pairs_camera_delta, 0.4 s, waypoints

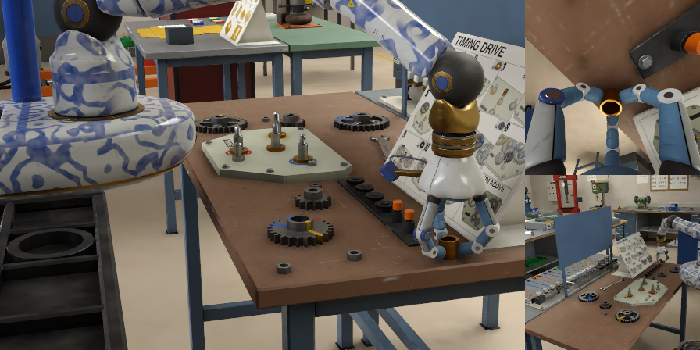R 268 112 1183, 3 96 28, 79 -19 58, 23, tips 0 -22 133, 16 10 133, -15 9 132. Base. Camera 452, -3 -96 -28

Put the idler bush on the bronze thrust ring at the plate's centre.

position x=-2 y=-16 z=-4 grip=-15 thumb thumb_x=+0 thumb_y=+5 thumb_z=-3 index index_x=-5 index_y=-5 index_z=-3 middle middle_x=+4 middle_y=-2 middle_z=-3 | base forward=+0 left=+0 turn_left=+0.0
